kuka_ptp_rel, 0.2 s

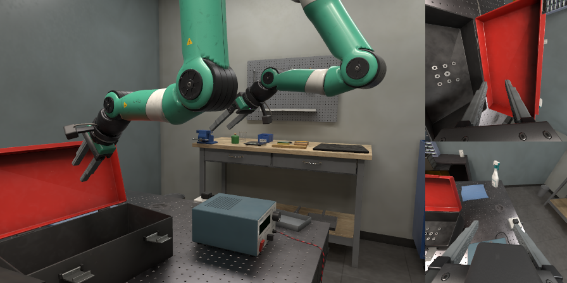R joints 0 -41 137 0 -43 0, 256 -199 375, 80 0 -60, 0 -100 0, 80. L joints 4 -13 103 -1 -43 -89, 376 230 278, 73 6 -68, 68 6 73, 40. Torso joints 584. Base. Camera -395 591 442, 66 -75 -11, -75 -66 0

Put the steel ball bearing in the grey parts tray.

L: PTP_REL {A1 -0.21, A2 -3.67, A3 -0.30, A4 -0.24, A5 2.94, A6 0.45}
